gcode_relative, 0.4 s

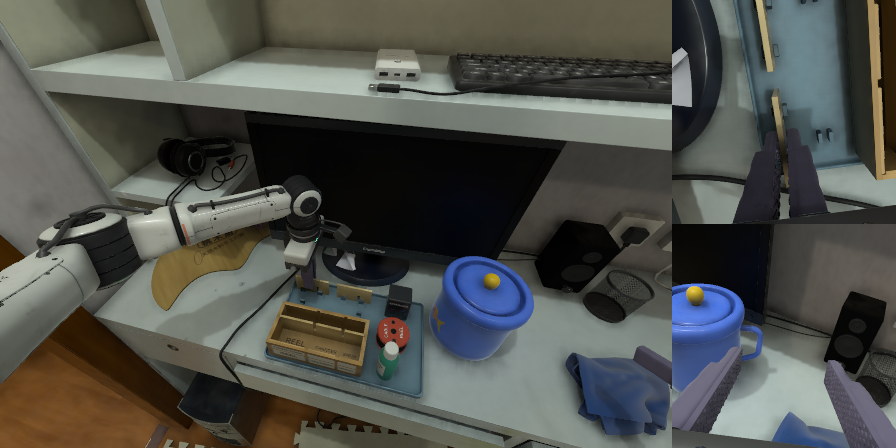R 418 -392 225, 84 34 -42, 38 -93 0, 81. L 533 181 48, 0 0 -100, -100 0 0, 8. Base. Head 14 42. Camera 151 20 607, 72 18 -67, 24 -97 0

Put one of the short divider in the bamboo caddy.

T2 G91 G1 X0.2 Y0.1 Z7.9 A0.0 B0.0 C0.0 S0.1
